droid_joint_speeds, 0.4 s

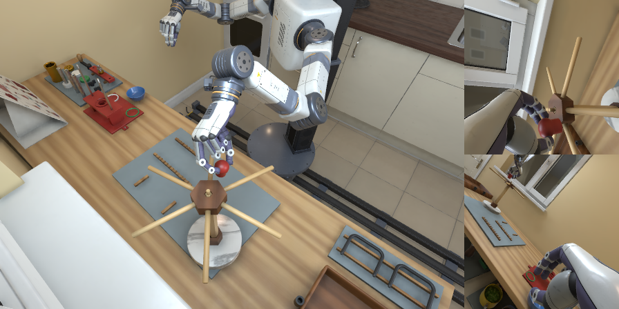R joints 46 45 -27 103 91 -59 -28, 585 -152 209, 28 41 -87, 41 76 50, 20, tips 15 29 124, 24 64 126, 6 64 125, -10 40 66, -21 39 60. L joints 76 61 -28 74 19 -95 -9, 547 686 364, -18 58 -79, -91 -40 -9, 26, tips 15 -24 124, 24 -66 125, 6 -65 125, -10 -43 56, -22 -42 51. Torso joints 607. Base. Camera 613 1040 850, -16 -60 -78, -97 25 0

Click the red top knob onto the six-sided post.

[0.00, 0.00, 0.00, 0.01, 0.00, 0.00, 0.01, 0.79, 0.000, 0.000, 0.000, 0.000, 0.000, 0.000, 0.000, 0.000, 0.000, 0.000, 0.000, 0.000, 0.000, 0.000, 0.000, 0.33, -0.25, -0.20, -0.65, -0.15, 0.39, -0.57, 0.88, 0.000, 0.000, 0.000, 0.000, 0.000, 0.000, 0.000, 0.000, 0.000, 0.000, 0.000, 0.000, 0.000, 0.000, 0.000, 0.000, 0.000, 0.000, 0.000]
